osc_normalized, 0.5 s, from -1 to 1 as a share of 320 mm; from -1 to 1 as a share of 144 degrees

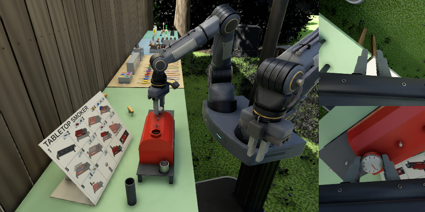R 435 -61 210, 0 0 -100, 71 71 0, 38. L 272 388 298, 0 0 -100, -34 94 0, 16. Base. Camera 618 729 675, -20 -85 -48, -97 23 -1

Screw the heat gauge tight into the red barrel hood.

[-0.001, 0.000, 0.000, 0.000, -0.001, -0.445, 0.37, 0.000, 0.001, 0.000, 0.000, 0.000, 0.000, 0.72, 0.000, 0.000, 0.000]
